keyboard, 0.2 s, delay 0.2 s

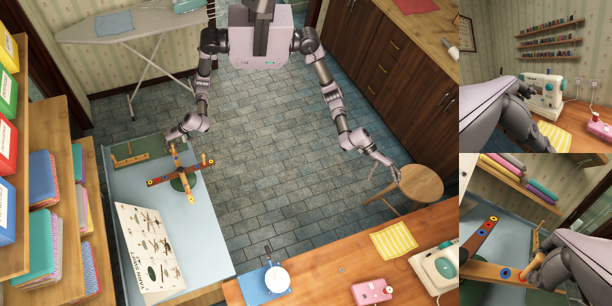R -325 1423 958, -11 99 -9, -99 -12 -7, 11, tips 15 31 124, 22 60 126, 5 55 125, -12 43 56, -28 40 51. L 677 1279 672, 4 71 -70, -89 35 30, 96, tips 15 12 123, 26 -105 124, 5 -106 125, -16 -106 122, -40 -102 103. Base. Camera 1573, -1 84 54, 100 1 0

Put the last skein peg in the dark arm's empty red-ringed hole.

R> a22 r29 s13 z25 thumb 0 -7 0 index 1 7 -1 middle 0 10 0 ring 0 0 3 little 1 -2 4
